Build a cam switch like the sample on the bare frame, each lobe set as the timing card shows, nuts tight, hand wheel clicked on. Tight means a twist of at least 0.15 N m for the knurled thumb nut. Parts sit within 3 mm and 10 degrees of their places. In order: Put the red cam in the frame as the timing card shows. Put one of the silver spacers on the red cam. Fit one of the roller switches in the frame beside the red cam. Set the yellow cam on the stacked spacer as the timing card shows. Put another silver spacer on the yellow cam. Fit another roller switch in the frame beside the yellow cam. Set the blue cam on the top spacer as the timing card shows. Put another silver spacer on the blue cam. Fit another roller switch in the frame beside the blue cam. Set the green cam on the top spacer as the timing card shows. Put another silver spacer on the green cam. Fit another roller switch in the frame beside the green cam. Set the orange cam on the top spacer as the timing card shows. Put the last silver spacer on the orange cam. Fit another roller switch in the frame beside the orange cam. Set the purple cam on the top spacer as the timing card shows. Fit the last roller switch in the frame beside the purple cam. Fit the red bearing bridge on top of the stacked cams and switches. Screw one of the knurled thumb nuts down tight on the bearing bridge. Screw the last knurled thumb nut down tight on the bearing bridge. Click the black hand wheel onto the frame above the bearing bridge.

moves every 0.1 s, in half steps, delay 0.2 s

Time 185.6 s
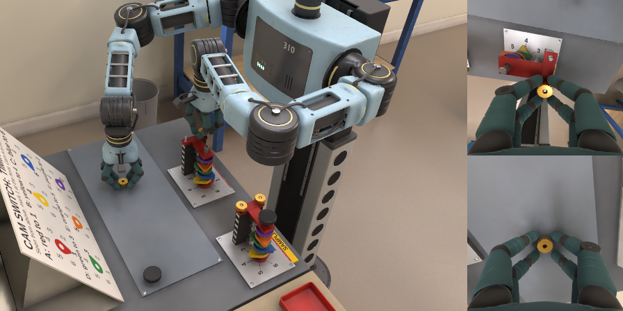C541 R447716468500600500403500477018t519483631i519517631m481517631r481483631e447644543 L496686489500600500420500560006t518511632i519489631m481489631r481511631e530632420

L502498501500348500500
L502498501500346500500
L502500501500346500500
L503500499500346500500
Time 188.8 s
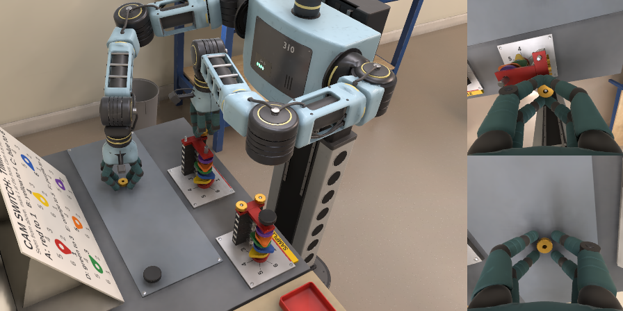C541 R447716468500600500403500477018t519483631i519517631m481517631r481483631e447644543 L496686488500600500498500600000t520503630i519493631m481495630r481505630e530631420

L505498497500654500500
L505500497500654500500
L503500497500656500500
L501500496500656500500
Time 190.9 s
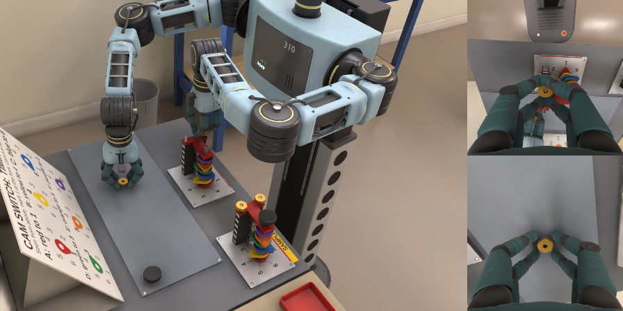C541 R447716468500600500403500477018t519483631i519517631m481517631r481483631e447644543 L496686489500600500557500418000t519499628i519491633m481495630r481505630e530630420

L504500501500366500500i500498499
L504498501500352500500m500496500
L504498501500348500500t500503501
L503498499500346500500
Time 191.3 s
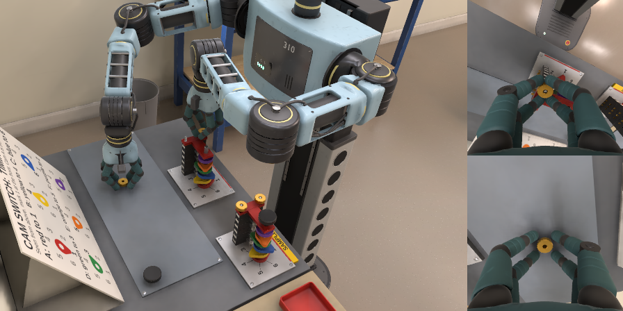C541 R447716468500600500403500477018t519483631i519517631m481517631r481483631e447644543 L496686489500600500593500463003t518509631i519490631m481490631r481510631e530630420

L503500499500346500500
L503500499499346502500
L504500501499348502500
L504498501500348500500e499508502
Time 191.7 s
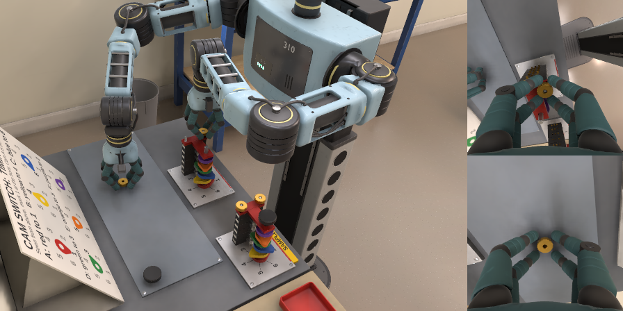C541 R447716468500600500403500477018t519483631i519517631m481517631r481483631e447644543 L496686489500600500587500548006t519511631i519489631m481489631r481511631e530630420

L502498501500346500500
L502500501500346500500
L503500499500346500500
L504500499500346500500
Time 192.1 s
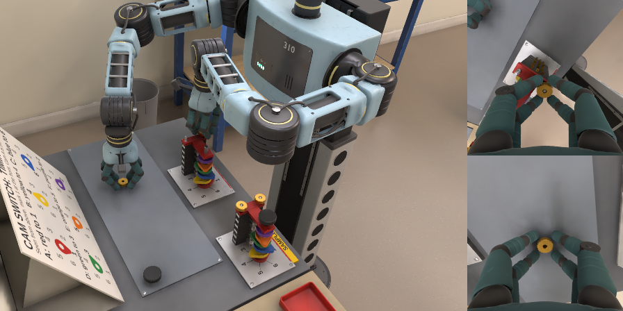C541 R447716468500600500403500477018t519483631i519517631m481517631r481483631e447644543 L496686489500600500507500600006t519511631i519489631m481489631r481511631e530631420

L504498501500346500500
L504500501500346500500
L502500501500346500500
L502500501500346500500
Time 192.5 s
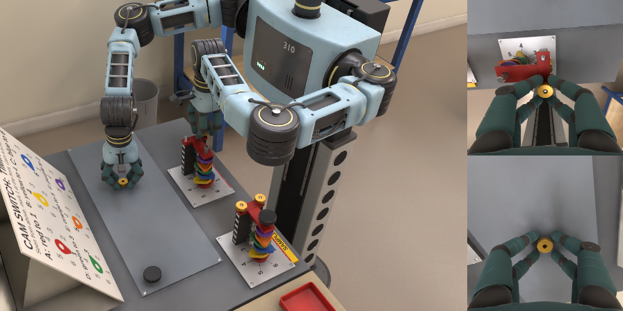C541 R447716468500600500403500477018t519483631i519517631m481517631r481483631e447644543 L496686489500600500436500577006t519511631i519489631m481489631r481511631e530632420

L502498501500346500500
L502498501500348500500
L502498501500348500500
L502500501500346500500e499510502
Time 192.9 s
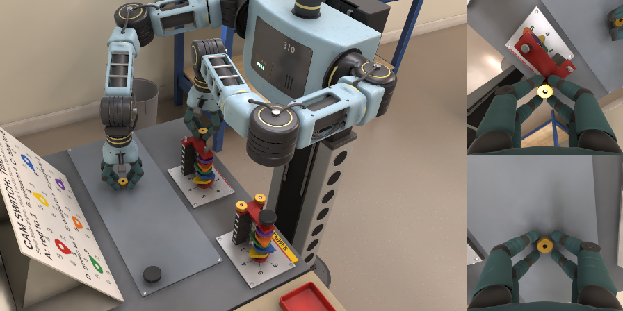C541 R447716468500600500403500477018t519483631i519517631m481517631r481483631e447644543 L496686489500600500400500499006t519511631i519489631m481489631r481511631e530632420

L503500499500346500500
L503500499500346500500
L503500499500346500500
L504498501500354500500
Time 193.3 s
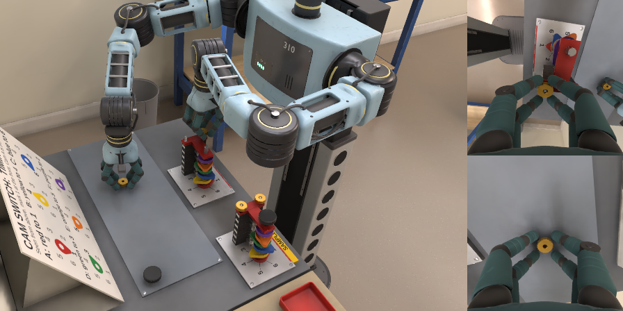C541 R447716468500600500403500477018t519483631i519517631m481517631r481483631e447644543 L496686489500600500437499422006t519511631i519489631m481489631r481511631e530633420

L504498501500396500500
hold
L502500501502478501500
hold
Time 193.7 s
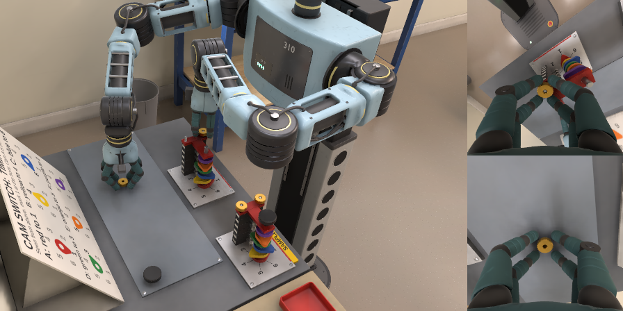C541 R447716468500600500403500477018t519483631i519517631m481517631r481483631e447644543 L496686489500600499506499400006t519511631i519489631m481489631r481511631e530634421

hold
L503500499500500500500
L500498500500504500500t500494500i500506500m500504500r500494500
L496498501500512500500
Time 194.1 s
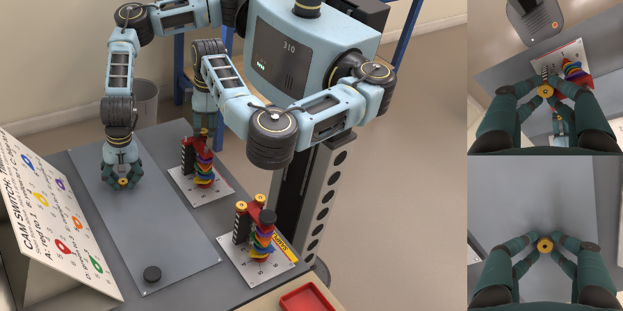C541 R447716468500600500403500477018t519483631i519517631m481517631r481483631e447644543 L496686489500600500512500401006t519511631i519489631m481489631r481511631e530634420

L493498502500540500500t500494500m500504501
L497500503500584500500t500499499i500501499m500505500
L499500504500622500500t500493497i500509496m500507497r500492496
L501500504500644500500t499486492i500522488m500519489r500480488
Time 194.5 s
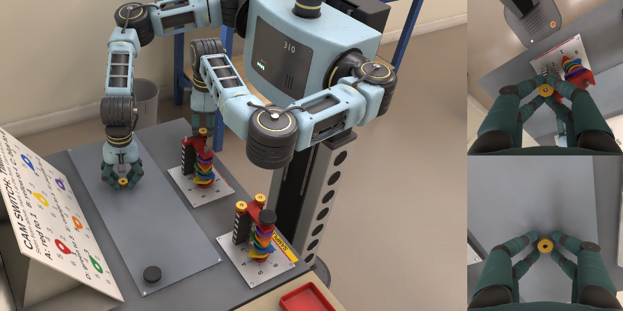C541 R447716468500600500403500477018t519483631i519517631m481517631r481483631e447644543 L496686489500600500492500400000t519507632i519492632m481492632r481506632e530634421

L501500504499652502500t499479488i500532479m500529480r500469479
L503498505499654502500t499479487i500533477m500530478r500468477
L503498505499654502500
L503498503500654500500
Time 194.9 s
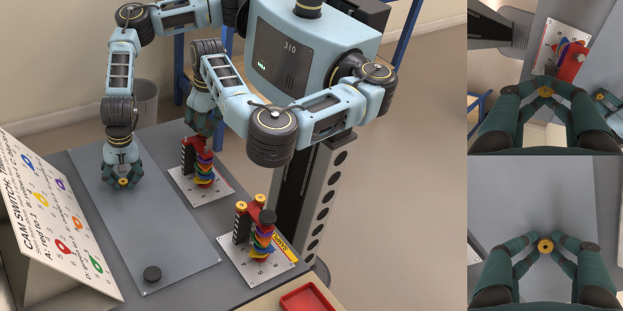C541 R447716468500600500403500476018t519483631i519517631m481517631r481483631e447644543 L496687489500600500421500439000t519502629i519495631m481495630r481504631e529633421

L503498503500656500500
L503498503500656500500
L503498503500656500500
L506498502502656501500
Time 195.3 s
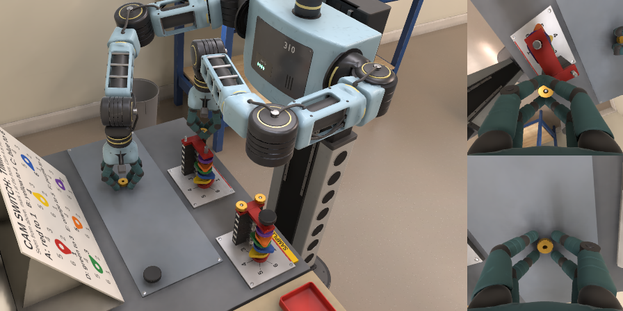C541 R447716468500600500403500477018t519483631i519517631m481517631r481483631e447644543 L497686489500600500403501522000t519501629i519494631m481495630r481504631e529632421

L506498502502656501500i500533476
L506500502502654501500t499484490
L504500499500654500500
L504500499500656500500
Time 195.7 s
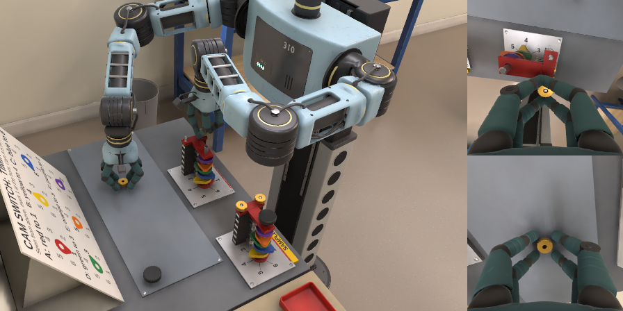C541 R447716468500600500403500477018t519483631i519517631m481517631r481483631e447644543 L497686489500600500455500589000t519499627i519493632m481495630r481504631e530631420

L504500499500656500500
L504500499502656501500
L505500497502656501500
L503500497500656500500
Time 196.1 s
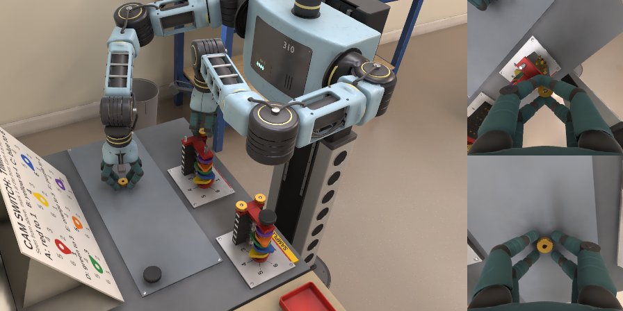C541 R447716468500600500403500477018t519483631i519517631m481517631r481483631e447644543 L496686488500600500541500591000t519499627i519492633m481495630r481504631e530631420

L503500497500656500500
L501500498500654500500
L501500498500654500500
L501500498500654500500
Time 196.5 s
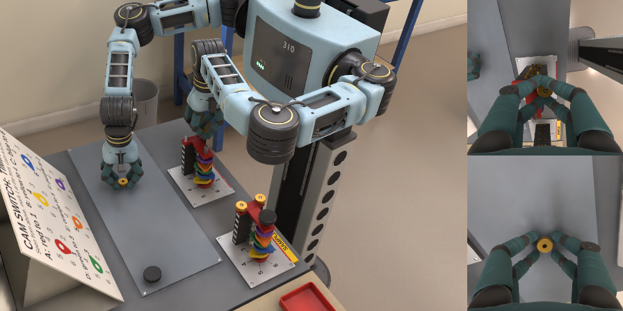C541 R447716469500600500403500477018t519483631i519517631m481517631r481483631e447644543 L496686488500600500597500526000t519499627i519492633m481495630r481504631e530631420

L501500498500654500500
L500500500500654500500
L500500500500628500500
L501500498500580500500
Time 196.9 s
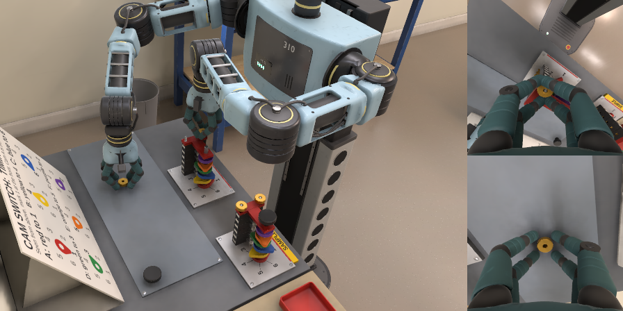C541 R447716469500600500403500477018t519483631i519517631m481517631r481483631e447644543 L496686489500600500575500434000t519499627i519492633m481495630r481504631e530630420

hold
hold
L501500498499504502500
hold
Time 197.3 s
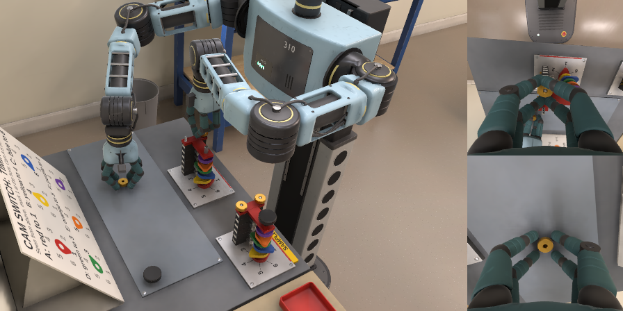C541 R447716468500600500403500477018t519483631i519517631m481517631r481483631e447644543 L496687489501600500556499417000t519499627i519492633m481495630r481504631e530630420

hold
L502500501500492500500t499485491m500529479r500469478
L504500501500476500500t499491495i500528482m500522486r500477485
L506500502500436500500t499503501i500512493m500507496r500493495
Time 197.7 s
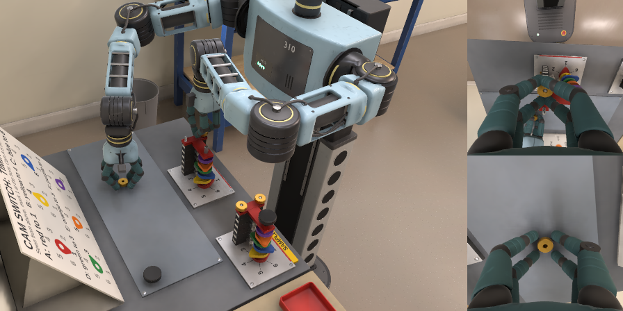C541 R447716468500600500403500477018t519483631i519517631m481517631r481483631e447644543 L496687489500600499556499417000t519499627i519492633m481495630r481504631e530630420

L504498501500394500500t500511503i500499498m500496500r500505500
L504498501500366500500i500497499m500495501r500506501
L502500501500352500500t500508503r500505501
L504500499499348502500i500498500
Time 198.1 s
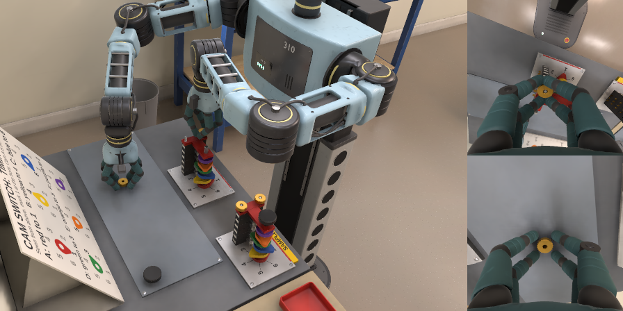C541 R447716468500600500403500477018t519483631i519517631m481517631r481483631e447644543 L496686489501600500593499463002t519509630i519490631m481491631r481509631e530630421

L504500499499346502500
L504498499499346502500
L502498501500346500500
L502498501500346500500
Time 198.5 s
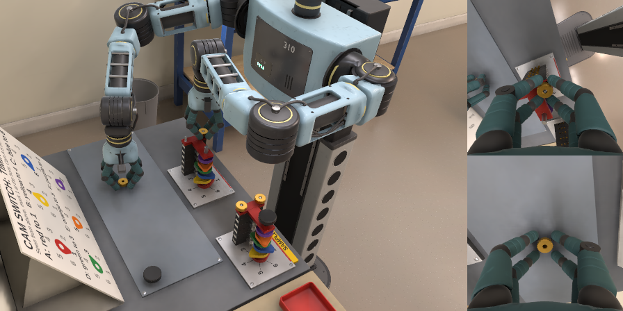C541 R447716468500600500403500477018t519483631i519517631m481517631r481483631e447644543 L496687489500600499587500548006t519511631i519489631m481489631r481511631e530630420

L502500501500348500500
L502500501500348500500
L502500501499346502500
L502498501499346502500e500508500
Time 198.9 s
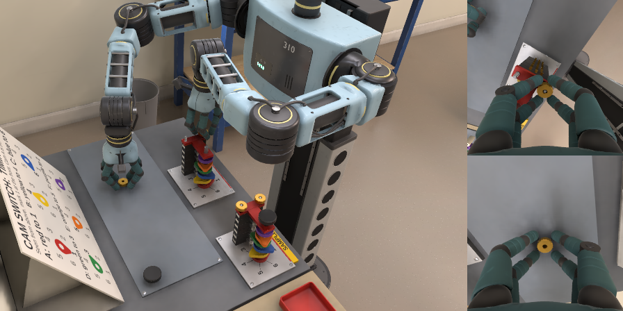C541 R447716468500600500403500477018t519483631i519517631m481517631r481483631e447644543 L496687489500600500519500598006t519511631i519489631m481489631r481511631e530631420

L504498499500346500500
L504500499500346500500
L503500499500346500500
L502500501500346500500
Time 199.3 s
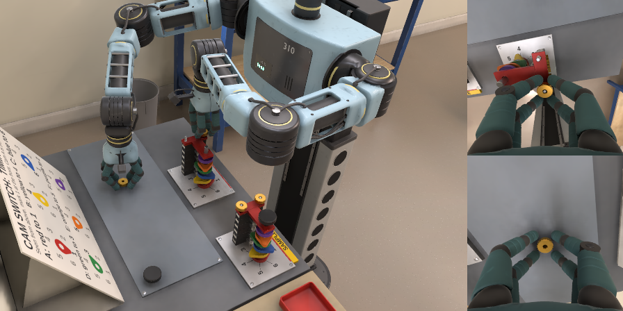C541 R447716468500600500403500477018t519483631i519517631m481517631r481483631e447644543 L496686489500600500436500576006t519511631i519489631m481489631r481511631e530632420

L502500501500346500500
L504498501500348500500
L504498501500348500500e499510504
L502498501500346500500
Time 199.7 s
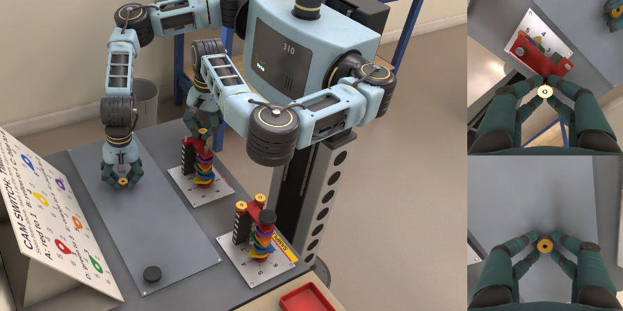C541 R447716468500600500403500477018t519483631i519517631m481517631r481483631e447644543 L496686489500600500400500499006t519511631i519489631m481489631r481511631e530632420

L502500501500346500500
L503500499500346500500
L502500501500346500500
L502500501500346500500
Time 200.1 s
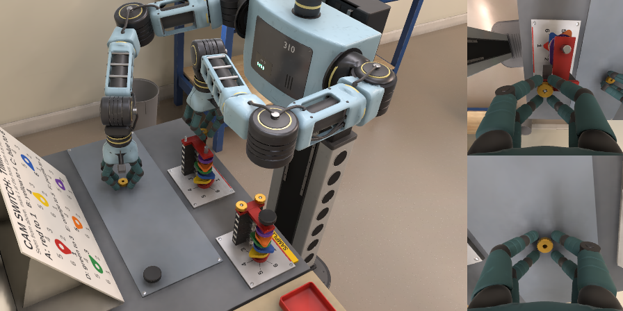C541 R447716468500600500403500477018t519483631i519517631m481517631r481483631e447644543 L496686489500600500429500429006t519511631i519489631m481489631r481511631e530634420

L502500501500356500500
L504500501500396500500
hold
L503498499500478500500
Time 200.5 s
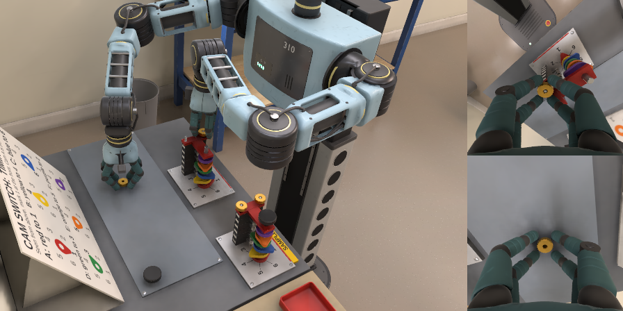C541 R447716468500600500403500477018t519483631i519517631m481517631r481483631e447644543 L496687489500600499502499400006t519511631i519489631m481489631r481511631e530634421

L503498499
hold
hold
L497500501500508500500t500494500i500505500m500505500r500495500
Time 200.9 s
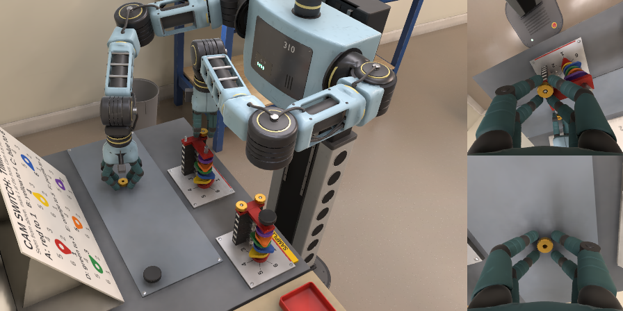C541 R447716468500600500403500477018t519483631i519517631m481517631r481483631e447644543 L496686489500600499512499401006t519511631i519489631m481489631r481511631e530634421

L494500500500522500500
L495500503500562500500t500494500i500505500m500505500r500495500
L499498504500604500500t500495497i500506497m500506497r500494497
L501500504502634501500t499488493i500519489m500518490r500482490
L501500504502648501500t499481488i500530480m500528481r500472481
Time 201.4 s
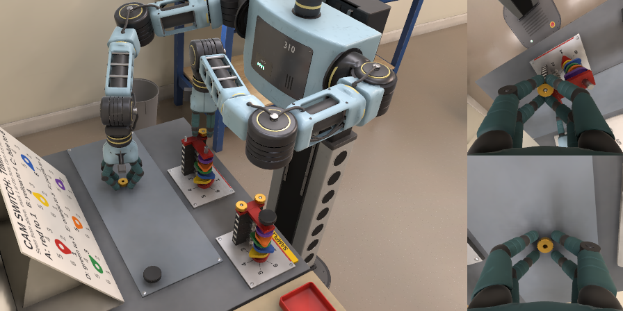C541 R447716468500600500403500477018t519483631i519517631m481517631r481483631e447644543 L496686489500600499492499400000t519507632i519491632m481493632r481507632e529634421

L501498504500654500500t499479487i500533477m500532478r500468478
L501498504499654502500t499482489i500530479
L503498505499656502500
L503498503500656500500
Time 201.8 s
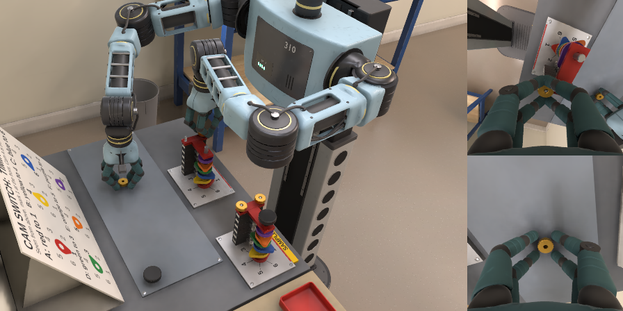C541 R447716468500600500403500476018t519483631i519517631m481517631r481483631e447644543 L496687489500600500421500439000t519502629i519495630m481495630r481505630e529633421

L503498503500656500500
L504498501500654500500i500532477
L504500501502654501500
L506500502502654501500
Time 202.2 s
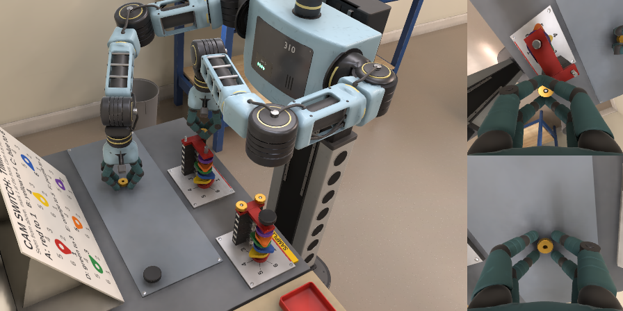C541 R447716468500600500403500477018t519483631i519517631m481517631r481483631e447644543 L497687489500600499406501533000t519500627i519493631m481495630r481505630e529632421

L506500502502656501500
L504500499500656500500t499485491
L504500499500656500500
L504500499500656500500
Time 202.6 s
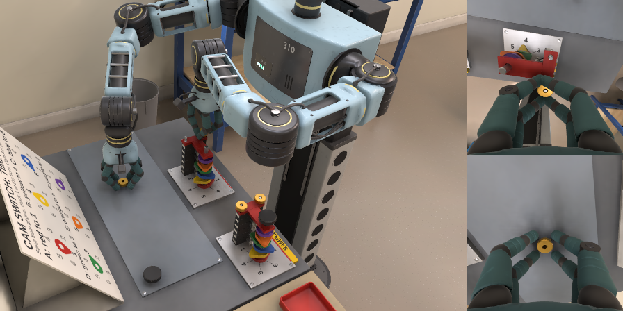C541 R447716468500600500403500477018t519483631i519517631m481517631r481483631e447644543 L497687489500600500455500589000t519500627i519492632m481495630r481505630e530632420

L504500499500654500500
L504500499500654500500
L503500497500656500500
L503500497500656500500
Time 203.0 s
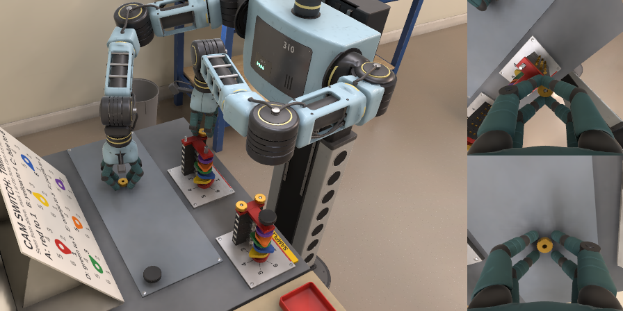C541 R447716468500600500403500477018t519483631i519517631m481517631r481483631e447644543 L496687488500600499541501591000t519500627i519492632m481495630r481505630e530631420

L503500499500656500500
L501500498500654500500
L501500498500654500500
L501500498500654500500
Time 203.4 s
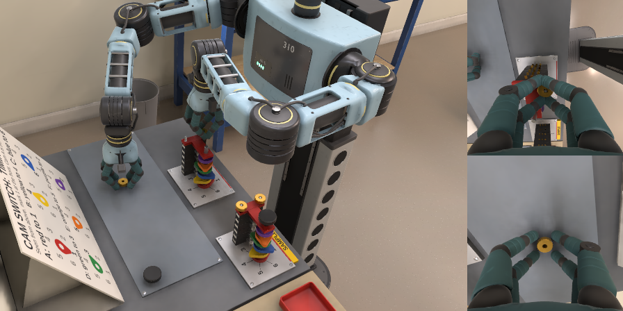C541 R447716469500600500403500477018t519483631i519517631m481517631r481483631e447644543 L496687488500600499597500526000t519500627i519492632m481495630r481505630e530630420

L500500500500654500500
L500500500500646500500
L500500500500604500500
L501500498500558500500
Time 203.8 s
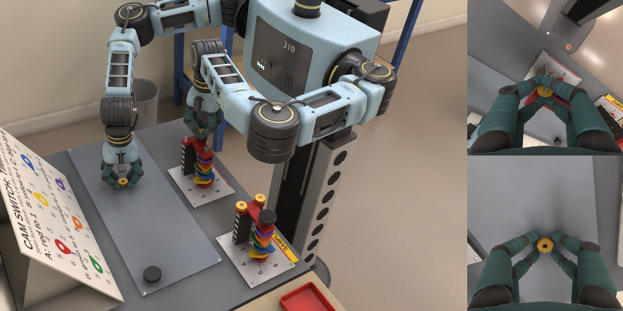C541 R447716469500600500403500477018t519483631i519517631m481517631r481483631e447644543 L496687489500600500581500442000t519500627i519492632m481495630r481505630e530630420

hold
hold
hold
hold
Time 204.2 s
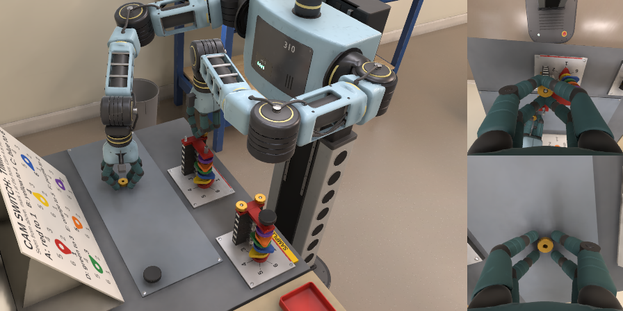C541 R447716468500600500403500477018t519483631i519517631m481517631r481483631e447644543 L496687489500600500556500417000t519500627i519492632m481495630r481505630e530630420

L501494498t499488493i500531479m500527482r500473482
L501488498500492500500t499501499i500515490m500511492r500489492
L501480498500458500500t499517503i500494498m500491500r500509500
L498476499500416500500t500518504i500485500m500483501r500517501
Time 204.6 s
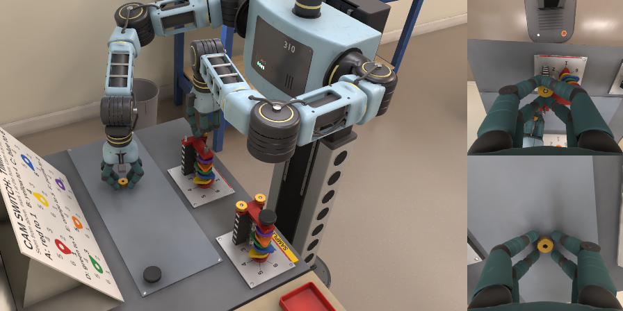C541 R447716468500600500403500477018t519483631i519517631m481517631r481483631e447644543 L496686489500600500556500417000t519499627i519493631m481495630r481505630e530630420

L497482501500386500500t500519504i500485501
L497490503500374500500t500511502
L494496504500370500500
L492498506500370500500
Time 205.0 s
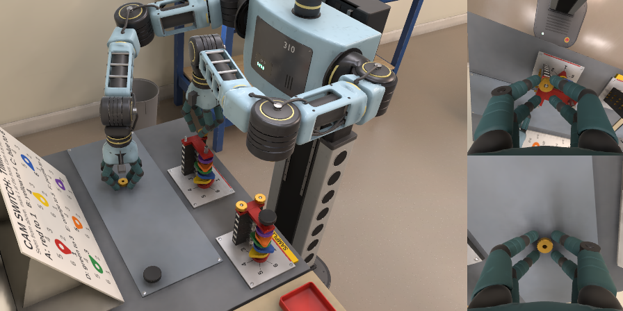C541 R447716468500600500403500477018t519483631i519517631m481517631r481483631e447644543 L495683488500600500587500451021t519518631i519481631m481481631r481519631e530628421

L492498506500368500500
L492498506499368502500
L492498504499368502500
L494500504500370500500
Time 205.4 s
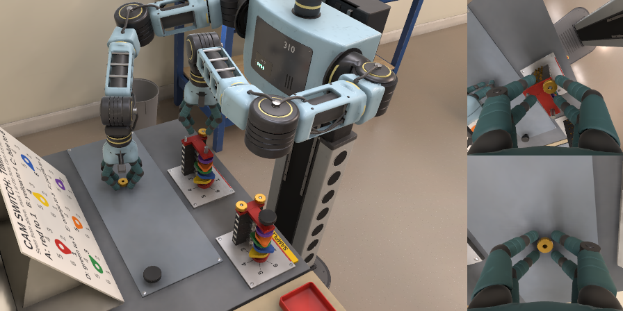C541 R447716468500600500403500477018t519483631i519517631m481517631r481483631e447644543 L493683489500600500595500533028t519522631i519478631m481478631r481522631e529628422

L495504503500370500500
L497510503500376500500
L499514502500410500500
L502516501
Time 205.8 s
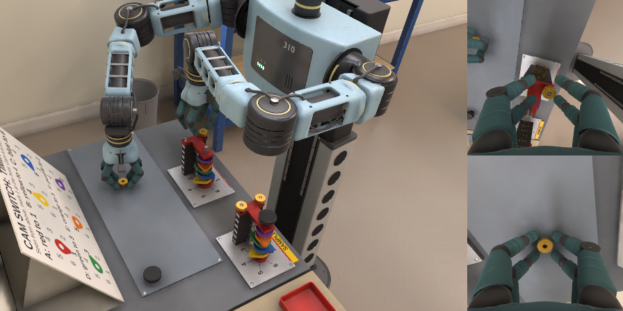C541 R447716468500600500403500477018t519483631i519517631m481517631r481483631e447644543 L492683490500600500555500583028t519522631i519478631m481478631r481522631e528628423

L503512499
hold
hold
L504500501
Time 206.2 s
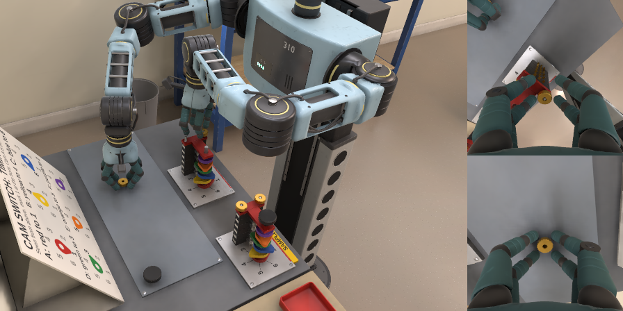C541 R447716468500600500403500477018t519483631i519517631m481517631r481483631e447644543 L492686490500600500528500596028t519522631i519478631m481478631r481522631e528629423

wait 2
L502502501t500494500i500506500m500505500r500495500
L502504501
Lt500494500i500506500m500505500r500495500
Lt500494500i500506500m500500499
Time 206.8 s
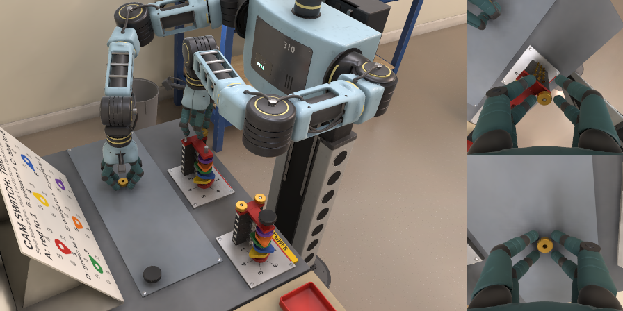C541 R447716468500600500403500477018t519483631i519517631m481517631r481483631e447644543 L492686490500600500528500596023t519520631i519480631m481480631r481520631e528629423

Lt500494500i500506500r500500499
Lt500494500i500506500
Lt500494500i500506500
L503500499t500494500i500506500m500499500
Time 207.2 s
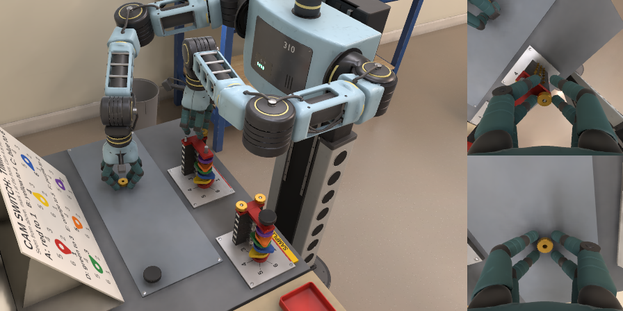C541 R447716468500600500403500477018t519483631i519517631m481517631r481483631e447644543 L492686490500600500528500596009t519512631i519487631m481479631r481519631e528629423

Lt500494499i500506499r500501500
Lt500497498i500504498m500504499r500496499
Lt500490495i500515492m500517495r500483495
L504500501500502500500t500483490i500526484m500528488r500472488
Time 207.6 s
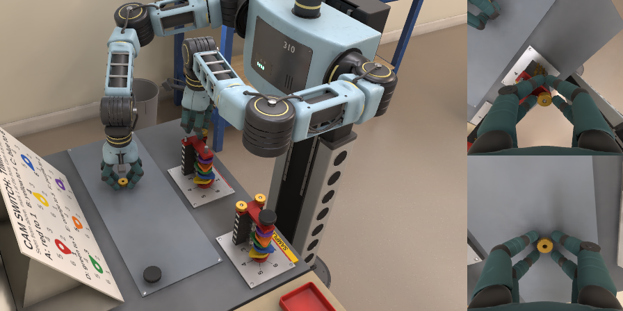C541 R447716468500600500403500477018t519483631i519517631m481517631r481483631e447644543 L492687490500600500528500596000t519506631i519493631m481480631r481519631e528629423

L505500504500520500500t500479487i500532478m500534482r500466482
L506500506500540500500
L508498509499556502500
L508498509499564502500
L510498509500566500500
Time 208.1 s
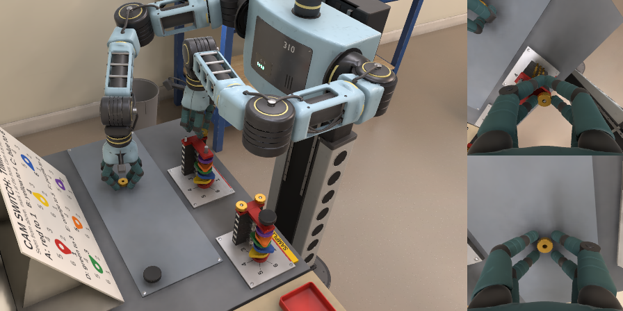C541 R447716468500600500403500477018t519483631i519517631m481517631r481483631e447644543 L492687491500600500540500591000t519504630i519494630m481482630r481516630e527629424

L510500508500566500500
L510500508500566500500
L511498506500566500500
L511498506500568500500
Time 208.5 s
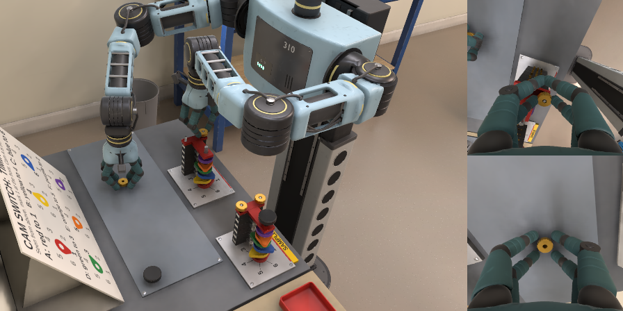C541 R447716468500600500403500477018t519483631i519517631m481517631r481483631e447644543 L493687492500600500571500570000t519504630i519494630m481482630r481516630e527629424

L511498504500566500500
L511500504500566500500
L512498502500562500500
L510498501500546500500
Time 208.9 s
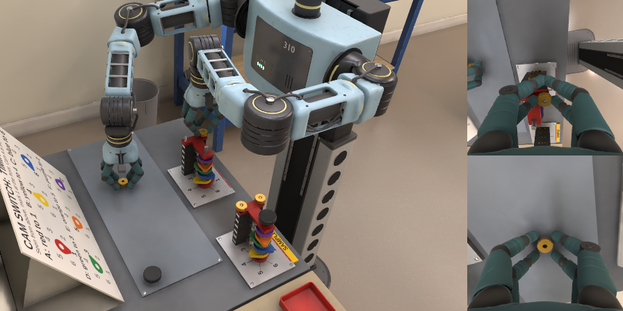C541 R447716468500600500403500477018t519483631i519517631m481517631r481483631e447644543 L495687493500600500592500538000t519504630i519494630m481482630r481516630e527629424

hold
hold
hold
hold
